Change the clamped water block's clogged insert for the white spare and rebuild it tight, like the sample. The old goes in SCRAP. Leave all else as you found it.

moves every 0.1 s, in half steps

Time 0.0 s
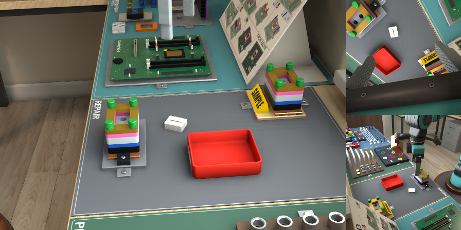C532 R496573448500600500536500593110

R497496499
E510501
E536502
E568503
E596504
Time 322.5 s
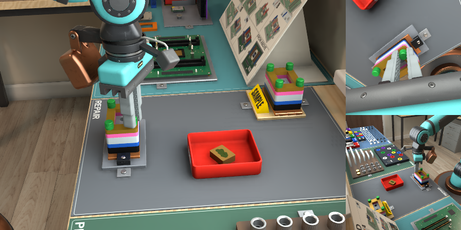C532 R475605416501600500464500407014

hold
hold
R498500501500544500500
R498500501500590500500
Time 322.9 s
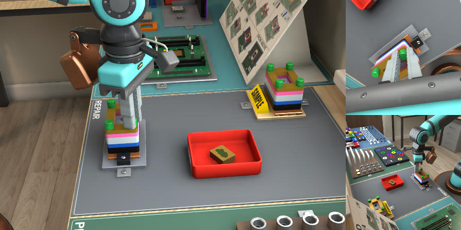C532 R475605416501600500459500409014

R498500501500626500500
R499500498500640500500
R499500499500644500500
R498500499500644500500
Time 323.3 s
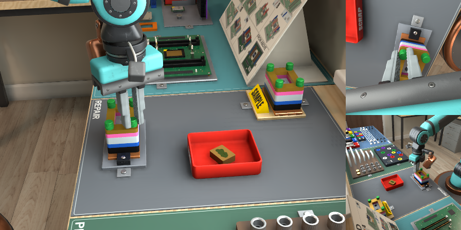C532 R475605416500600499408500461014

R498500499500644500500
R498500500500644498500
R498500500500644498500
R498500500500644498500
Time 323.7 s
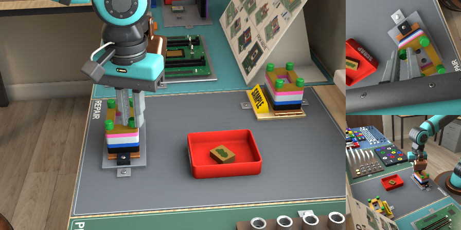C532 R475605416499600500409500541014

R498500501500644500500
R497500500500644500500
R497500500500644500500
R498500499500644500500
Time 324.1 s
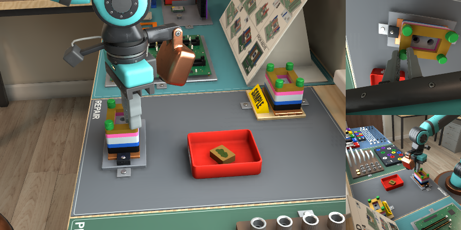C532 R475605416499600500458500591014

R498500499500644500500
R498500500500644500500
R498500500500644500500
R498500501500644500500
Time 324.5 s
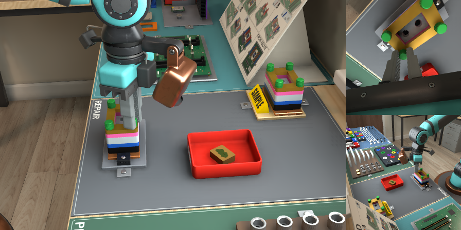C532 R475605416499600501547500588014

R498500501500644500500
R498500501500644500500
R498500499500644500500
R498502499500644500500
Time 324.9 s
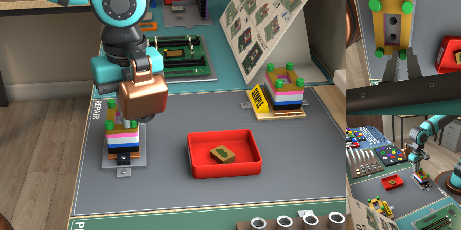C532 R475605416500600501597500525014

R498502499500642500500
R498502500500644500500
R498502500500644500500
R498502501500636500500
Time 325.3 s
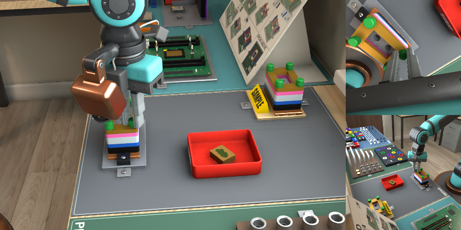C532 R475605416501600500585499447014

R498502501500598500500
R499502501500554500500
hold
hold
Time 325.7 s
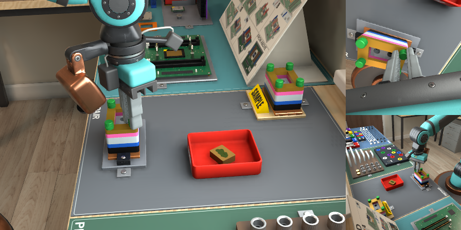C532 R475605416501600500555499417014

hold
hold
R498498499
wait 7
R498500499500454500510
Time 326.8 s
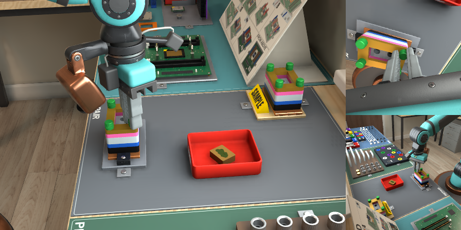C532 R475605416501600500554499416014

R498500499500410500508
R499500502500374500500
R499498501500362500500
R498498501500358500500
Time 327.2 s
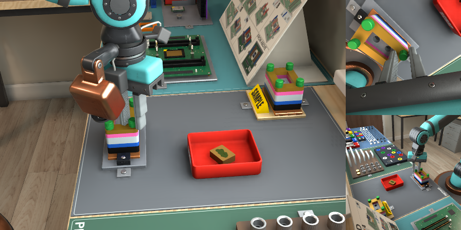C532 R475606416500600500592500461022

R497498499500358500500
R498498498500358500500
R498496498500358500500
R498496500500358500500
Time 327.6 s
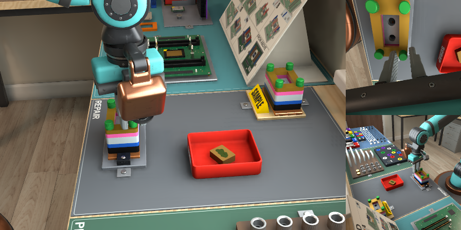C532 R475606416500600500591500541022

R498496499500358500500
R497498500500358500500
R497498500501356499500
R497498499502356499500
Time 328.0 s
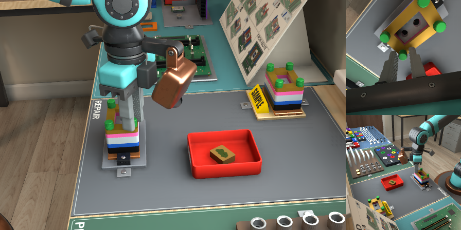C532 R475606416499600500532500595022

R497496499502358499500
R498496498500358500500
R498496498500358500500
R498498499500358500500
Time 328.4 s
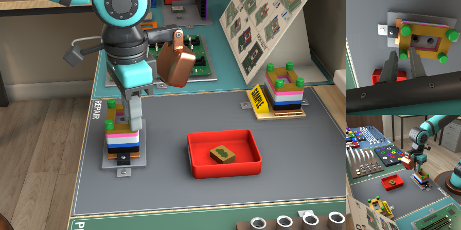C532 R475606416499600500462500593022

R498498499500358500500
R497498500500358500500
R497498500500356500500
R497496499500356500500
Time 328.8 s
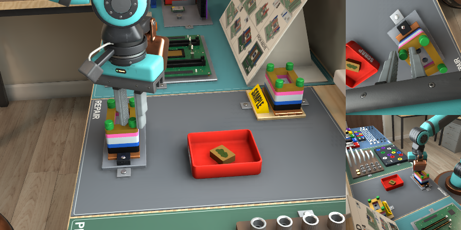C532 R475606416500600499403500525022

R498496499500358500500
R498496498500358500500
R498498500500358500500
R500498500500358500500
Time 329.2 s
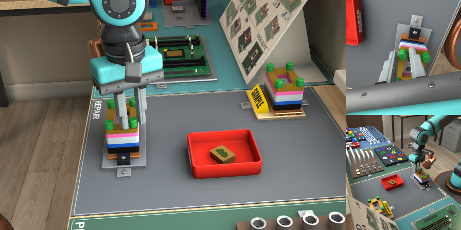C532 R475605416501600499416500446022

R500498500500366500500
R499498499500402500500
hold
hold
